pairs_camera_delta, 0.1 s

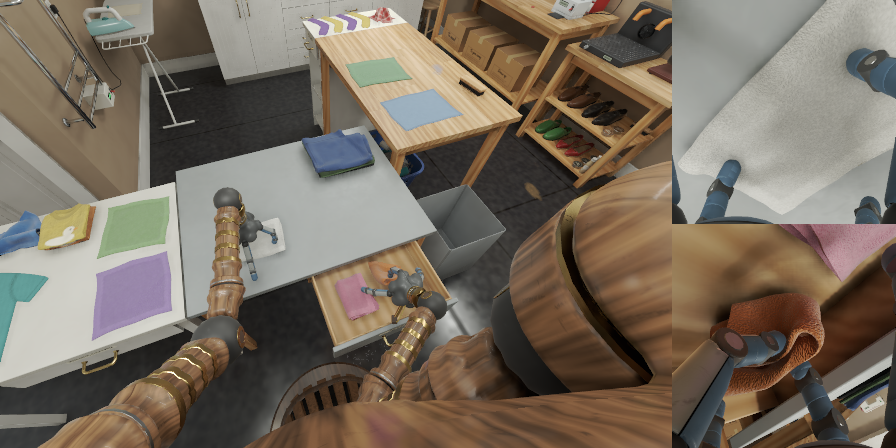R 216 217 1073, -22 -6 97, -26 -96 -12, 6, tips 0 -11 179, 116 0 177, -1 14 179, -116 0 177. L -328 85 1081, 0 55 83, -97 22 -14, 150, tips 0 85 179, 144 0 160, 0 -85 179, -144 0 160. Base. Head -20 56. Camera 1766, 0 -56 -83

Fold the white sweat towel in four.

R: position x=+2 y=+12 z=+6 rotation rx=-4.5 ry=+1.2 rz=-0.8 grip=-6 thumb thumb_x=+0 thumb_y=+32 thumb_z=-24 index index_x=+0 index_y=+0 index_z=+0 middle middle_x=+1 middle_y=-46 middle_z=-39 ring ring_x=+0 ring_y=+0 ring_z=+0 | L: position x=+0 y=+3 z=+3 rotation rx=-0.2 ry=-0.3 rz=-0.1 grip=-2 thumb thumb_x=+0 thumb_y=-2 thumb_z=+0 index index_x=+3 index_y=+0 index_z=-3 middle middle_x=-2 middle_y=-1 middle_z=+0 ring ring_x=-3 ring_y=+0 ring_z=-3 | base forward=+0 left=+0 turn_left=+0.0 | head pan=+0.1 tilt=+0.0
